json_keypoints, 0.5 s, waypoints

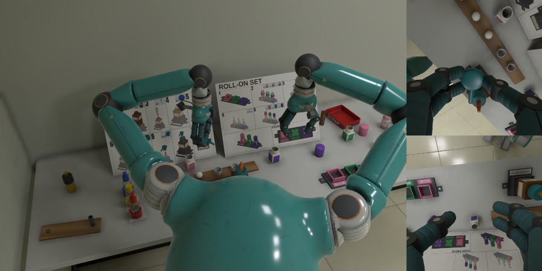R 425 -100 287, 1 0 -100, -45 90 -1, 48, tips 0 -33 145, 12 32 146, -12 32 146. L 368 199 250, 0 -1 -100, 98 -18 0, 21, tips 0 18 146, 12 -20 147, -12 -18 146. Base. Camera -582 -69 1058, 75 21 -63, 25 -97 -3
{"right": {"points": [423.4, -99.8, 407.2, 439.7, -130.1, 287.4, 409.5, -69.6, 287.0], "thumb": [0.0, -32.9, 145.0], "index": [11.5, 31.6, 145.9], "middle": [-11.5, 32.1, 146.4]}, "left": {"points": [368.4, 200.3, 369.7, 387.8, 195.2, 249.6, 347.9, 202.5, 249.7], "thumb": [0.0, 18.5, 145.9], "index": [11.5, -20.0, 147.4], "middle": [-11.5, -18.4, 146.1]}, "base": [0.0, 0.0, 0.000]}

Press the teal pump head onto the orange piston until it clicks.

{"right": {"points": [423.4, -99.7, 407.5, 439.9, -130.3, 287.6, 409.4, -69.0, 287.4], "thumb": [0.0, -33.1, 145.1], "index": [11.5, 31.8, 145.9], "middle": [-11.5, 32.3, 146.4]}, "left": {"points": [365.9, 89.2, 359.0, 372.5, 77.3, 239.1, 356.6, 96.8, 239.0], "thumb": [0.0, 9.1, 142.6], "index": [11.5, -9.9, 144.3], "middle": [-11.5, -13.3, 144.3]}, "base": [0.1, -0.1, 0.000]}
